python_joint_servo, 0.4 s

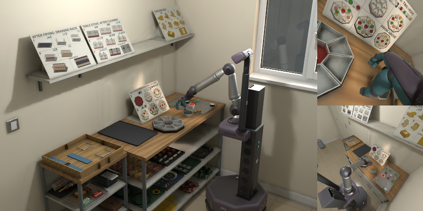R joints -11 14 9 112 -45 28 65, 525 118 101, 1 0 -100, 99 -16 1, 70, tips 15 4 125, 24 89 125, 7 89 125, -10 41 66, -21 39 60. Torso joints 608. Base. Camera -1119 2803 1406, 53 -76 -37, -82 -57 0
arm.servo_j([-0.189, 0.248, 0.165, 1.952, -0.794, 0.480, 1.134])
arm.gripper.move(0.070)
arm.move_thumb(0.015, 0.004, 0.125)
arm.move_index(0.024, 0.089, 0.125)
arm.move_middle(0.007, 0.089, 0.125)
arm.move_ring(-0.010, 0.041, 0.066)
arm.move_little(-0.021, 0.039, 0.060)
torso.move(0.608)
base.move(0.000, 0.000, 0.000)

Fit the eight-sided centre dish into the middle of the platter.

arm.servo_j([0.033, 0.218, 0.235, 1.993, -0.598, 0.354, 0.746])
arm.gripper.move(0.096)
arm.move_thumb(0.015, -0.012, 0.123)
arm.move_index(0.024, 0.103, 0.125)
arm.move_middle(0.007, 0.105, 0.125)
arm.move_little(-0.021, 0.040, 0.059)
